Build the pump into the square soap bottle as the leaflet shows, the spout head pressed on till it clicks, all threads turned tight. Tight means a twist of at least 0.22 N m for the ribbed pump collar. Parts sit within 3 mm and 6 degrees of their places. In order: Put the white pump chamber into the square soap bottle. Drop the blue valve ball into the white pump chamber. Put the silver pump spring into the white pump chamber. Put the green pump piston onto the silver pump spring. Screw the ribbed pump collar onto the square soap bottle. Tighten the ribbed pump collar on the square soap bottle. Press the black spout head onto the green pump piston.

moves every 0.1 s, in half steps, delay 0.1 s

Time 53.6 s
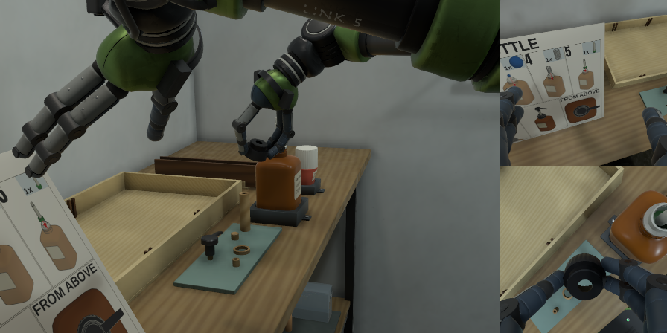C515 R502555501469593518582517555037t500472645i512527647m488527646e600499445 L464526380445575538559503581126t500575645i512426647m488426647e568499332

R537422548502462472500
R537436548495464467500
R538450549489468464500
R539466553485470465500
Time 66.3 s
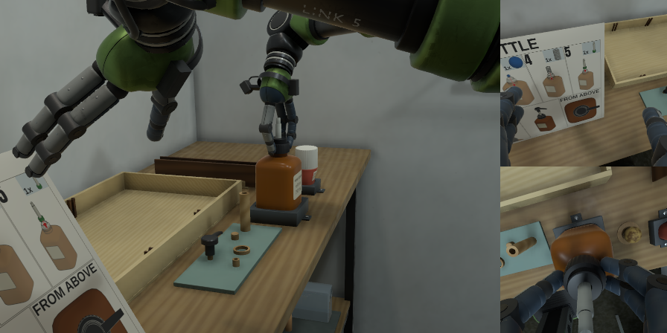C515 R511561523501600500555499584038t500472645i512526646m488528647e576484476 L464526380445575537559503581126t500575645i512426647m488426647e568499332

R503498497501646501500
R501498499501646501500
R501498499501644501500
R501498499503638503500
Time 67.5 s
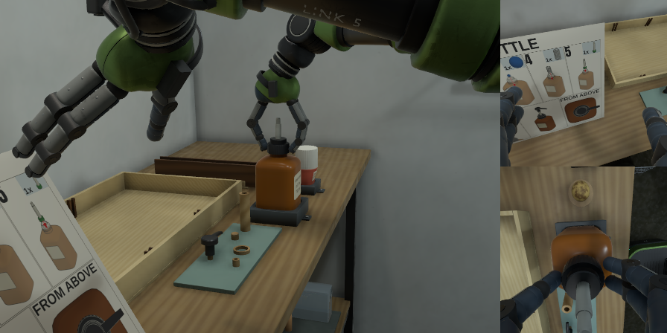C515 R512561523502600500598498482046t500468645i512530647m488531647e589495458 L464526380445575537559503581126t500575645i512426647m488426647e568499332

R499498499500356503500
R500498497500354503500
R500496497499356501500i500501500
R503496497497356500500
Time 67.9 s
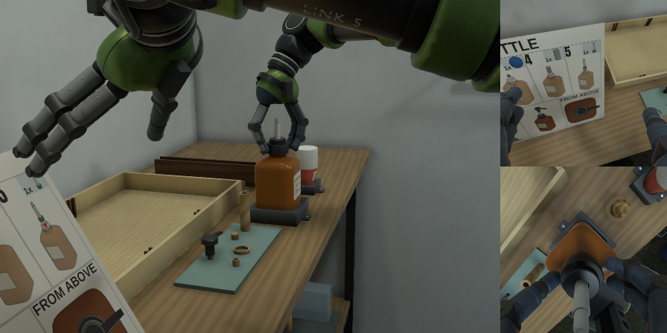C515 R512561523500600501581499559048t500466645i512531647m488532647e583491467 L464526380445575537559503581126t500575645i512426647m488426647e568499332

R503496497497356500500
R503496497497378500500t500505500i500495500m500494500
R502494496497420500500
R502496496499486499500t500505500
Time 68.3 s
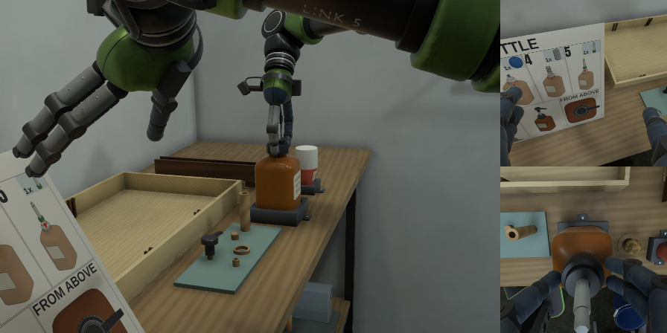C515 R512561523499600501517500598045t500468645i512530647m488530647e573482478 L463527380445575537559503581126t500575645i512426647m488426647e568499332

R503496497500556497500t500503499m500497499
R503498497500606497500t500507499i500495499m500495499
R503498497500634500500t500510497i500492498m500493498
R501498499500642500500i500493498
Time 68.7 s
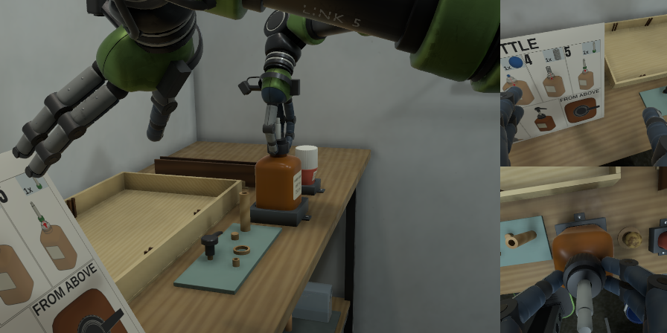C515 R512561523501600500544499590038t500472645i512527647m488527647e574483477 L464527380445575537559503581126t500575645i512426647m488426647e568499332

R501498499500646503500t500509498i500492498m500493498
R501498499501646501500t500507499i500493499
R500498497501646501500t500506499i500494499m500494499
R500498497501642501500
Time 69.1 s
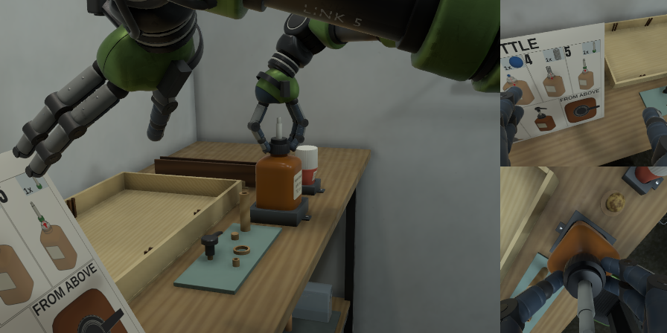C515 R512561523501600499596499528037t500472645i512527646m488526646e584492466 L464526380445575537559503581126t500575645i512426647m488426647e568499332

R501498499503636503500i500495499m500495499
R500498500504618502500t500504499i500497499m500497499
R500498500504582502500t500501500i500499500m500499500
R500498500504532502500t500499500i500501500m500501500
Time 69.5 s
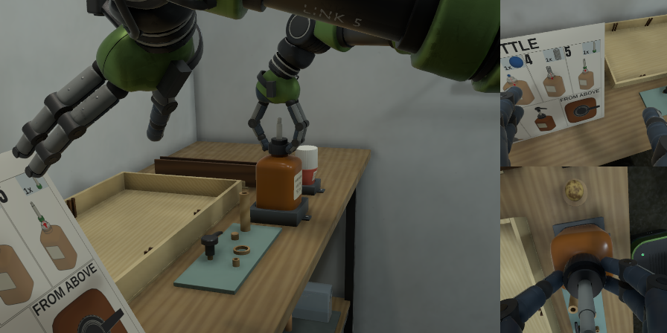C515 R512561523501600499590499456038t500472645i512527647m488527647e590496457 L464526380445575537559503581126t500575645i512426647m488426647e568499332

R500498500503470500500t500498500i500502500m500502500
R501498499501420499500t500497500i500504500m500504500
R501498499500384500500t500497500i500504500
R501498499499366501500t500497500
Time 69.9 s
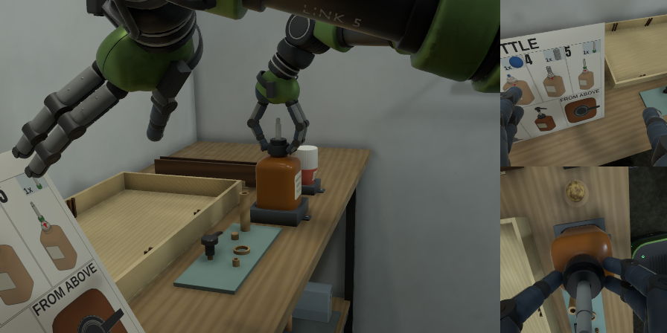C515 R512561523501600500596499471044t500469645i512530647m488529647e590496457 L464526380445575537559503581126t500575645i512426647m488426647e568499332

R499496499500358503500
R499496499500356503500
R499496499499354501500t500501500i500501500m500501500
R501496499497354500500t500501500m500502500
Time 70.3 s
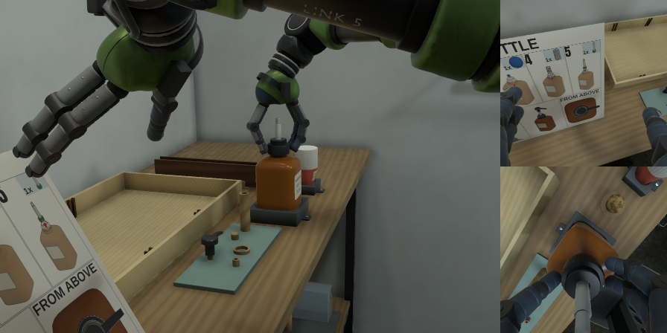C515 R512561523501600501588499548048t500467645i512532647m488531647e585492465 L464526380445575537559503581126t500575645i512426647m488426647e568499332

R503496497497354500500t500500501
R503496497497360500500t500503500i500496500m500496500
R503496495497396500500t500505500i500495500m500495500
R502494496499438499500t500503499i500497499m500497499
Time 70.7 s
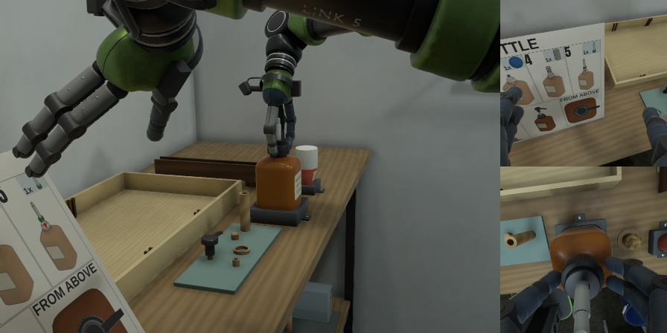C515 R512561523499600501525499597046t500468646i512531647m488531647e574483476 L464527380445575537559503581126t500575645i512426647m488426647e568499332

Rt500507499i500495499m500495499
Rt500511497i500492498m500492498
R503498497
Rt500510497i500492498m500491498
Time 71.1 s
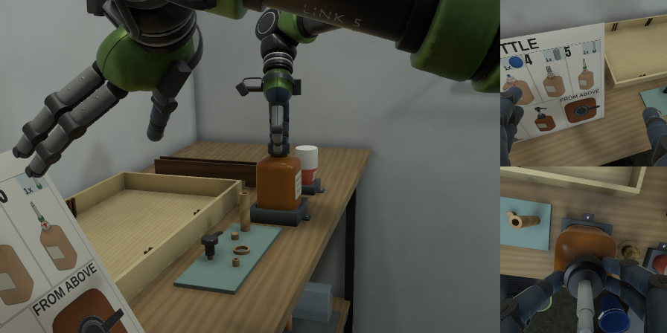C515 R512561522500600500507500600038t500473645i512527646m488527646e570480479 L464526380445575537559503581126t500575645i512426647m488426647e568499332

Rt500509498
hold
R501498499500520500500
R501498499500564500500
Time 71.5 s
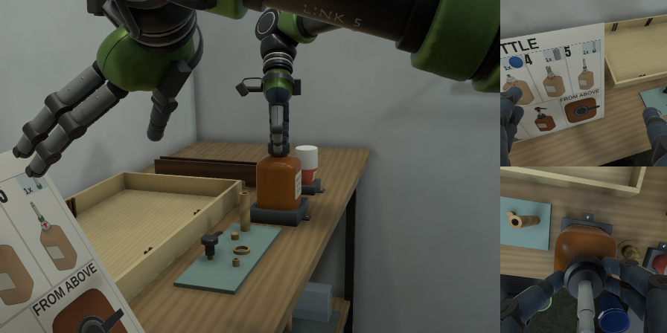C515 R512561522500600500508500600037t500473645i512527646m488527646e570480479 L464526380445575537559503581126t500575645i512426647m488426647e568499332

R501498499500606500500t500508498i500493499m500492499
R503498497500632500500
R503498497499642501500m500493499
R503498497500644503500
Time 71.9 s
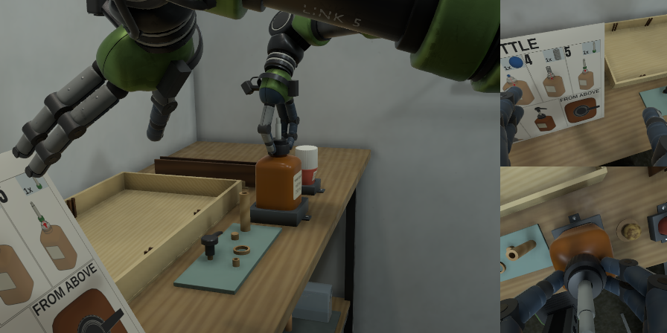C515 R512561523501600501560499580037t500473645i512527646m488527647e577485475 L464526380445575537559503581126t500575645i512426647m488426647e568499332

R501498499500646503500t500507499i500494499
R501498499501646501500i500495499m500494499
R501500499501644501500t500506499
R501500499503638503500i500496499m500495499
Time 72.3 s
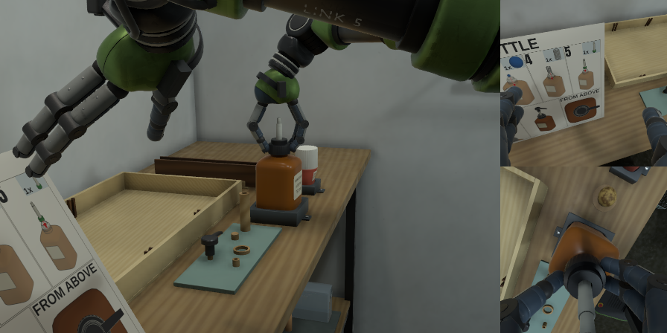C515 R512561523502600499599498511038t500472645i512527646m488527647e586493463 L464526380445575537559503581126t500575645i512426647m488426647e568499332

R500498500503622503500t500504499i500497499m500497499
R500498500503586503500t500501500i500499500m500499500
R500498500503538500500t500499500i500501500m500501500
R500498500503476500500t500498500i500502500m500502500
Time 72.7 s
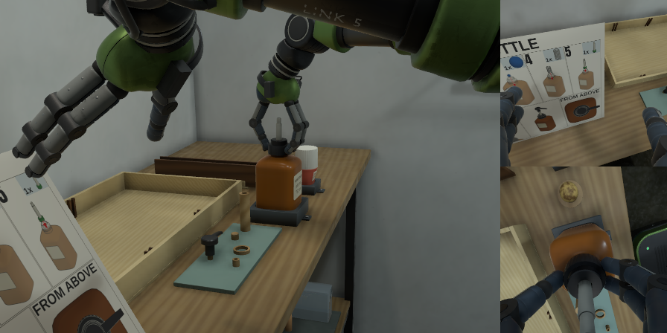C515 R512561523500600499586500449039t500471645i512527646m488527647e590496456 L464526380445575537559503581126t500575645i512426647m488426647e568499332

R500498497501424499500t500497500i500504500m500504500
R502498496500388500500t500497500i500504500m500504500
R501498499500370500500t500497500
R501498499500364503500
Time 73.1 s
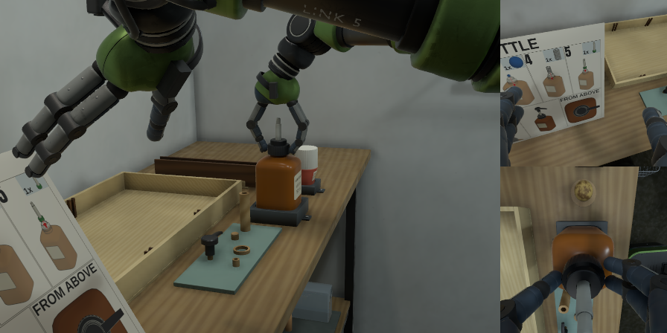C515 R512561523502600500599498487046t500468645i512531646m488531647e589495458 L464526380445575537559503581126t500575645i512426647m488426647e568499332

R500496500500362503500
R499496499497362503500
R499496499499360501500m500501500
R501496499497360500500i500501500
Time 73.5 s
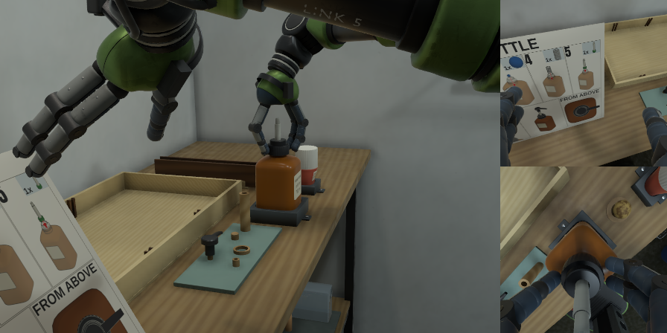C515 R512562523501600501579499561048t500467645i512532646m488532647e583491467 L464526380445575537559503581126t500575645i512426647m488426647e568499332

R503496497497362500500
R503496497499362499500
R504496496499362499500
R504496496499362499500
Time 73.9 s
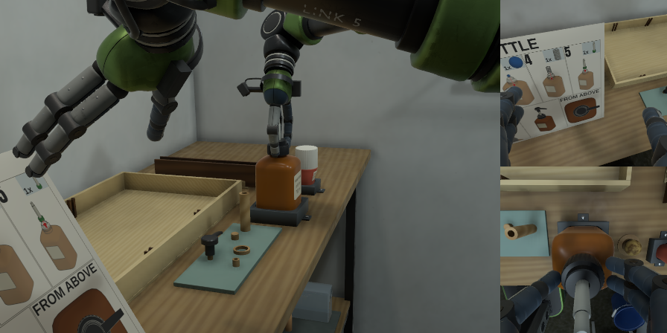C515 R512562523499600501513499599049t500467645i512532646m488532647e572482478 L464526380445575537559503581126t500575645i512426647m488426647e568499332

R504494496499366499500t500503500i500497500m500496500
R504494496499400499500t500505500i500495500m500495500
R502496496500440497500m500495500
R503496497t500501500i500499500m500498500
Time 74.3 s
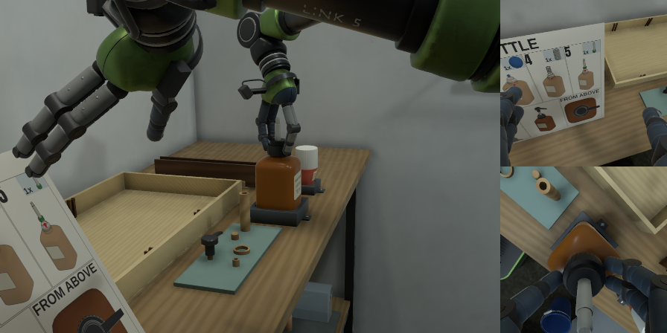C515 R512561523499600500447500585043t500470645i512529646m488529647e562473483 L463527380445575537559503581126t500575645i512426647m488426647e568499332

R503496497501492499500t500504499i500497499m500496499
Rt500509498i500494499m500493498
R503498497t500511497i500492498m500492498
Rt500509498
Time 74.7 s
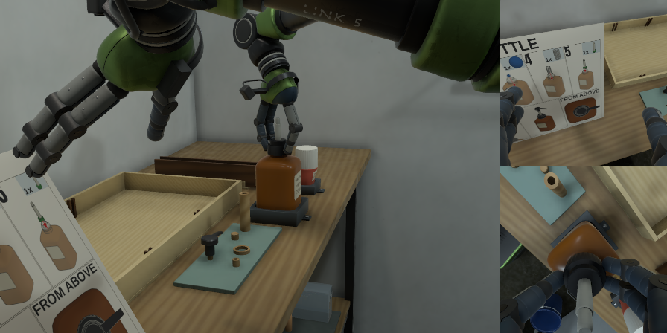C515 R512561523500600500441500581038t500472645i512528646m488527646e561472483 L464526380445575537559503581126t500575645i512426647m488426647e568499332

Rt500509497i500491498m500491498
R503498497500520500500t500514496i500487497m500488497
R501498499500560500500t500520494i500483496m500483496
R501498499500600500500
R502498496500624500500t500520493m500483495
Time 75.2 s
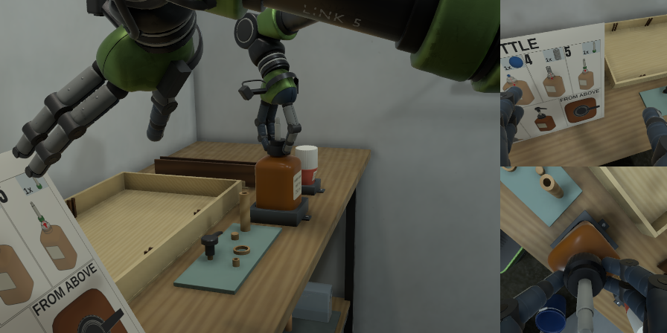C515 R512562523500600500450500587036t500473644i512527646m488526646e562472483 L463527380445575537559503581126t500575645i512426647m488426647e568499332

R502498496500634500500
R502498496499636501500
R502498496500636503500
R500498497500636503500
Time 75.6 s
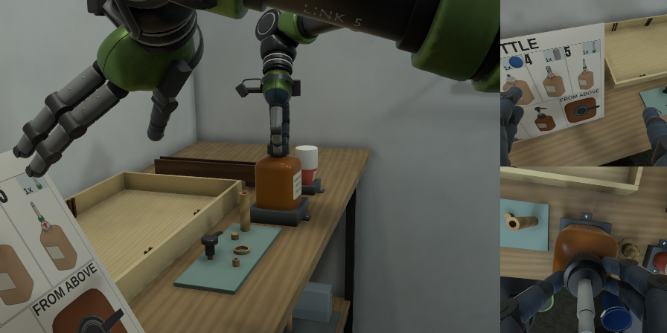C515 R512562523501600501520499598036t500473644i512527646m488526646e572481479 L464526380445575537559503581126t500575645i512426647m488426647e568499332

R500498497500622503500
R500498497499590501500
R500498497500560503500
R501498499501540501500
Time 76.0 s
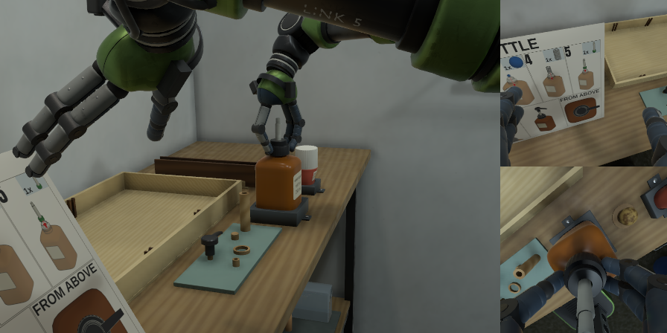C515 R512562522501600500578500562036t500473644i512527646m488526646e581489470 L464526380445575537559503581126t500575645i512426647m488426647e568499332

R501498499501532501500
R501498499500530500500
R503498497500530500500
R503498497500530500500
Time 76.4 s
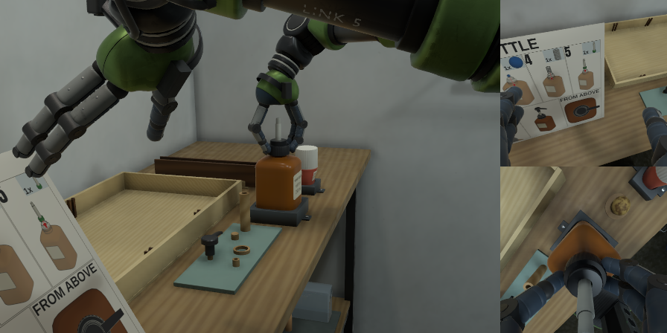C515 R512562523500600500590500544036t500473644i512527646m488526646e584491466 L463526380445575537559503581126t500575645i512426647m488426647e568499332

R501498499501530501500
R501498499501530501500
R501498499501530501500
R501498499500530500500
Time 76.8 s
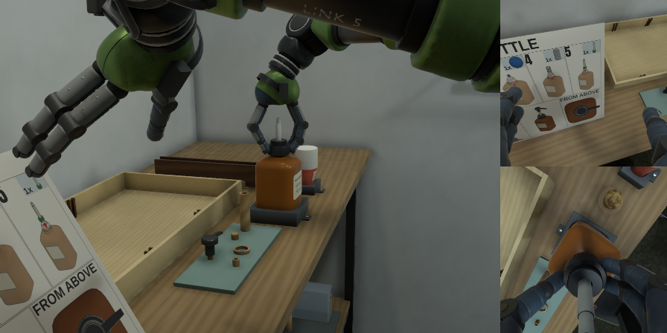C515 R512562523500600500596500528036t500473644i512527646m488526646e586493464 L464526380445575537559503581126t500575645i512426647m488426647e568499332

R501498499500530500500
R501498499500530500500
R501498499500532500500
R501498499501532501500
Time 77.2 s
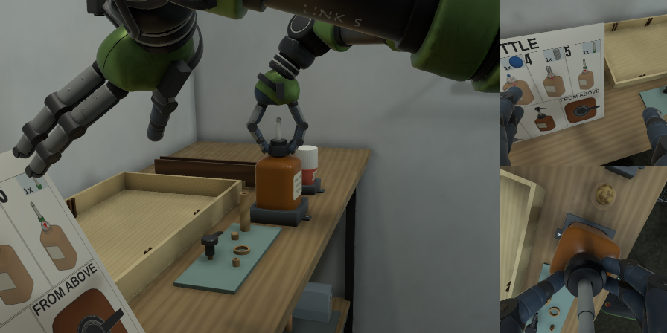C515 R511562523500600500599500511036t500473644i512527646m488526646e587494462 L464527380445575537559503581126t500575645i512426647m488426647e568499332

R501498499501530501500
R501498499501530501500
R501498499500530500500
R501498499500530500500
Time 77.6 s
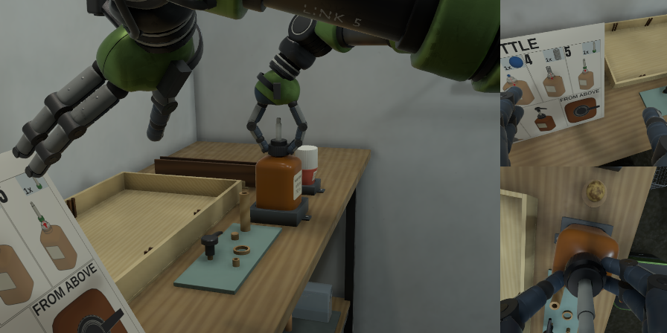C515 R511562523500600500600500493036t500473644i512527646m488526646e589495459 L464526380445575537559503581126t500575645i512426647m488426647e568499332

R501498499500530500500
R501498499500530500500
R501498499500532500500
R501498499500532500500
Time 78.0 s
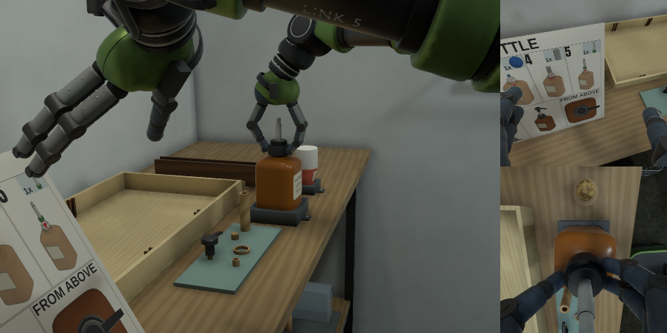C515 R511562523500600500597500476036t500473644i512527646m488526646e589495458 L464527380445575537559503581126t500575645i512426647m488426647e568499332

R501498499501532501500
R501498499501532501500
R501498499500500500500
hold
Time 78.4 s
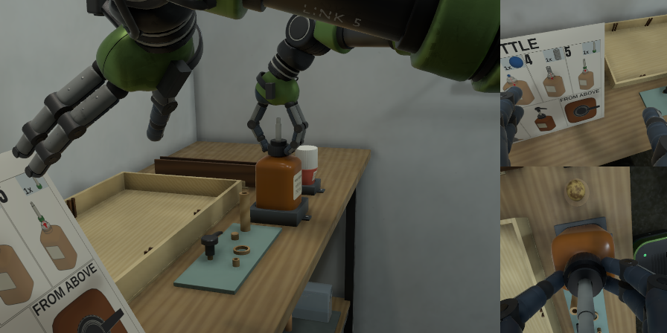C515 R511562523500600500592500460036t500473644i512527646m488526646e590496456 L464526380445575537559503581126t500575645i512426647m488426647e568499332

Rt500519494i500483495
hold
hold
R501498499500502500500
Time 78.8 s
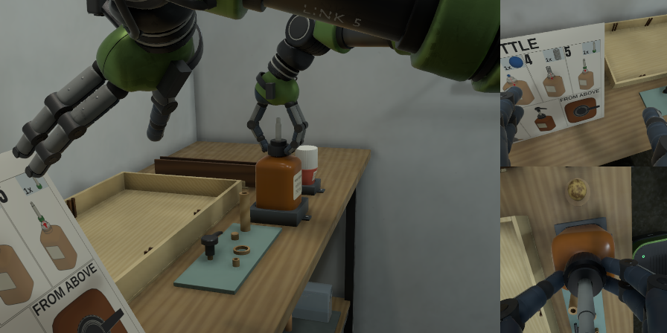C515 R511562523500600499593499464036t500473644i512527646m488526646e589495457 L464527380445575537559503581126t500575645i512426647m488426647e568499332

R501498499500510500500
R501498499500516500500
R501498499501516501500
hold
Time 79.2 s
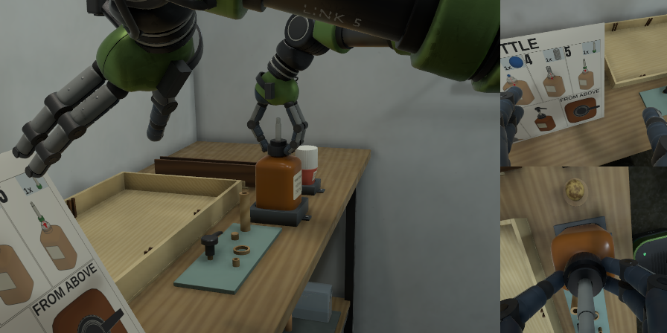C515 R511562523501600499592499460036t500473644i512527646m488526646e589495457 L464526380445575537559503581126t500575645i512426647m488426647e568499332

hold
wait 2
Rt500510498i500491498m500491498
Rt500501500i500499500m500499500
Rt500499500i500502500m500502500
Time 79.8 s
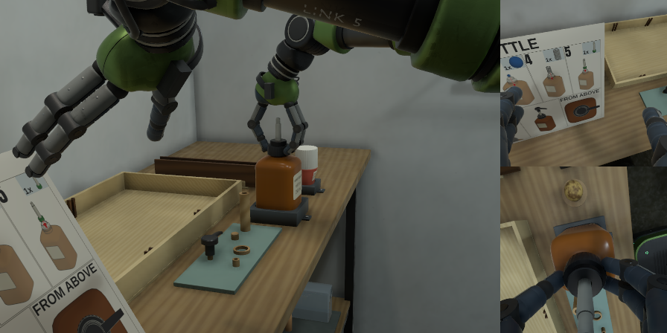C515 R511562523500600500591500458037t500473645i512527646m488526646e590496456 L464526380445575537559503581126t500575645i512426647m488426647e568499332

Rt500498500i500503500m500503500
Rt500497500i500503500m500504500
Rt500494500i500506500m500507500
Rt500492500i500505500
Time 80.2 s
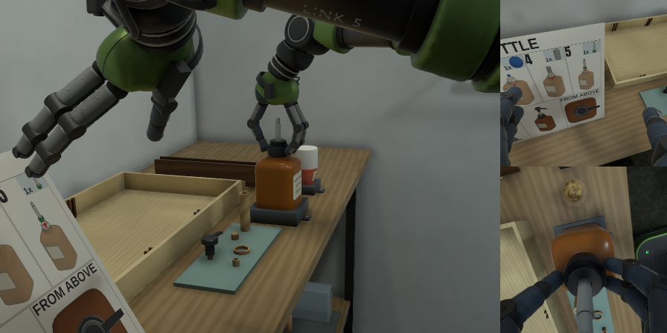C515 R511562523500600500590500457043t500470645i512531647m488530647e590496456 L464527380445575537559503581126t500575645i512426647m488426647e568499332

Rt500495500
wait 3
R501496499
R501484499500494500500
R501460499500482500500
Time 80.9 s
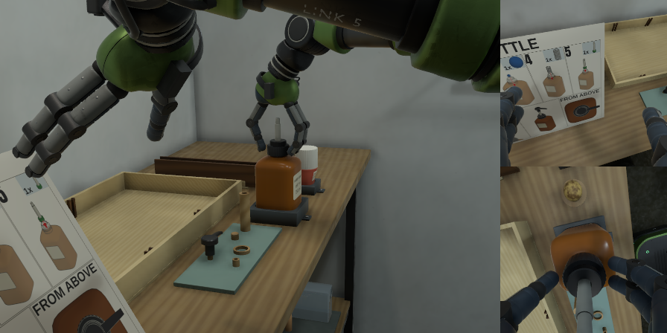C515 R511562523500600500590500457054t500464645i512535646m488535647e590496456 L464526380445575537559503581126t500575645i512426647m488426647e568499332

R501436499500470500500
R503416500500460500500
R503410497500456500500t500504501i500495500m500495500
R500412494501458501500
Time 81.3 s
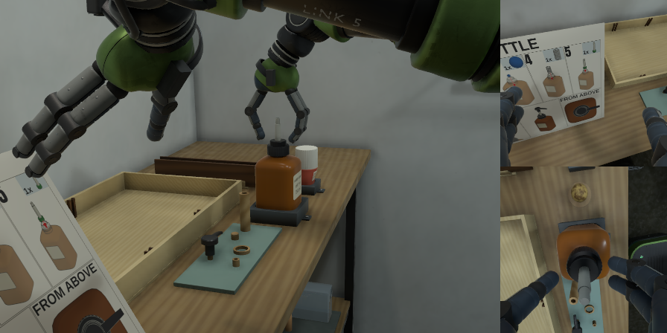C515 R511554523500600500595500469054t500464645i512535646m488535647e590496457 L464526380445575537559503581126t500575645i512426647m488426647e568499332

R493430480507466507500t500505500i500495500m500495500
R481460458512480516500t500505500i500495500m500495500
R471490435518490527500t500504499i500498499m500497499
R462510418522496534500t500510498i500492499m500492499
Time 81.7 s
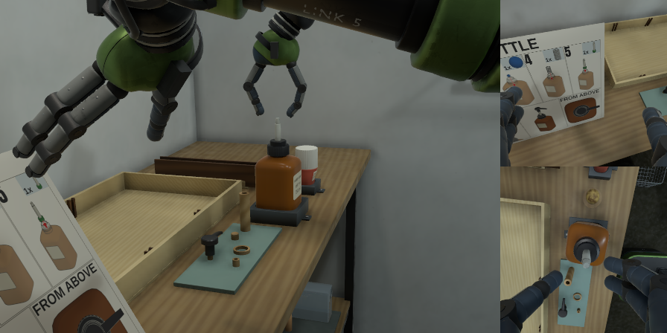C515 R510542520496600503599504489044t500469645i512530647m488530647e591496456 L464527380445575537559503581126t500575645i512426647m488426647e568499332

R459522408522498537500t500503500i500498500m500498500
R454530399520498538500t500508498i500493499m500494499
R450540395512496532500t500497501i500502501m500502501
R445548393504496523500
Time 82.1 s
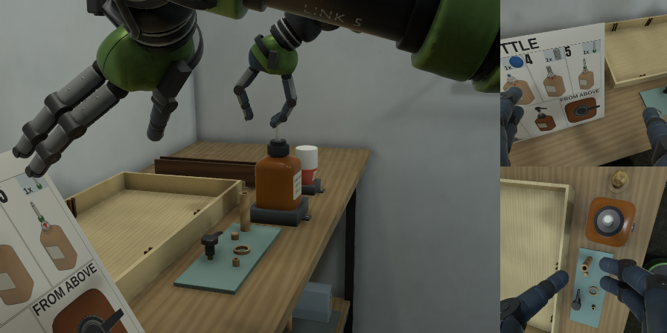C515 R503544507477596515597524493032t500475645i512525646m488525646e601499444 L464526379445575537559503581126t500575645i512426647m488426647e568499332

R443554393496496514500
R441560392494496508500m500502500
R445564396489496499500
R448566402487496488500t500499500
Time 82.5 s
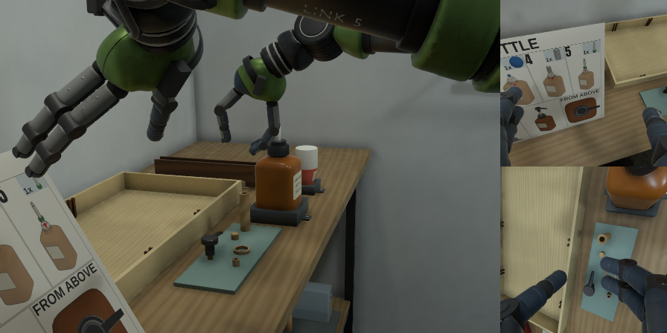C515 R493553489467593515594534495037t500473645i512527647m488526647e604500440 L464526380445575537559503581126t500575645i512426647m488426647e568499332

R450564413484496476500
R454566424484496466500
R460566434484498461500
R465570445487498458500
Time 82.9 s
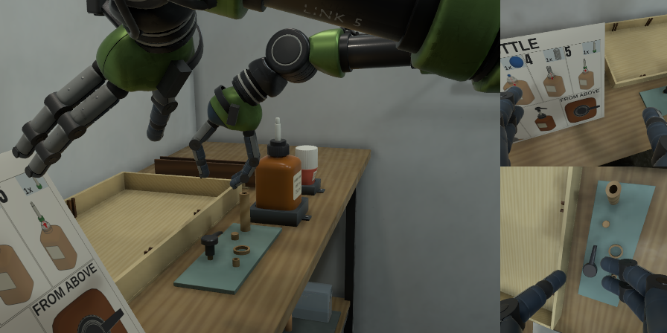C515 R484564474477597507597523495038t500472645i512527647m488527647e595499442 L464526379445575537559503581126t500575645i512426647m488426647e568499332

R475566460489498464500
R486558475494498476500
R497542487
R502522493499500496500
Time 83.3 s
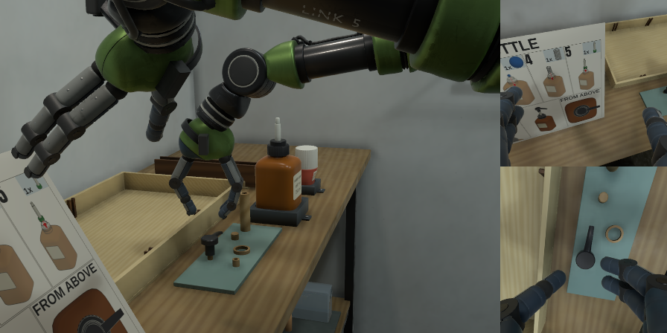C515 R480576466498600500600502496038t500472645i512527647m488527647e579494445 L463527379445575537559503581126t500575645i512426647m488426647e568499332

hold
R503500500
hold
hold
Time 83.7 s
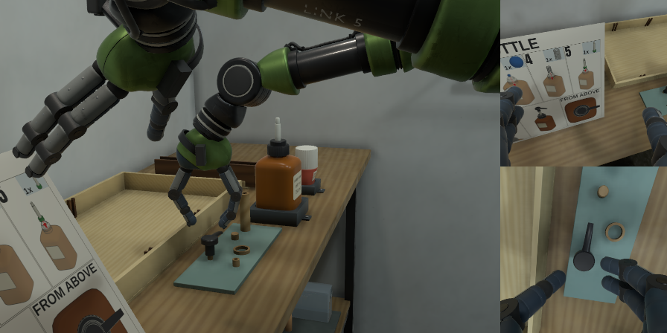C515 R480579465500600500600500496038t500472645i512527647m488527647e576493445 L464526379445575537559503581126t500575645i512426647m488426647e568499332

hold
hold
R501498501
hold
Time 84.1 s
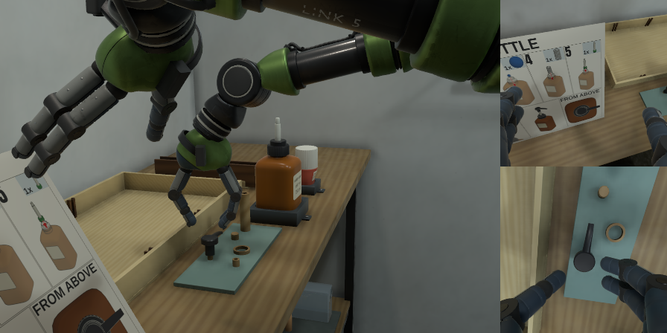C515 R480579466500600500600500496038t500472645i512527647m488527647e576493445 L463527379445575538559503581126t500575645i512426647m488426647e568499332

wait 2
R501514501
R501528501
R503538503
R503536500
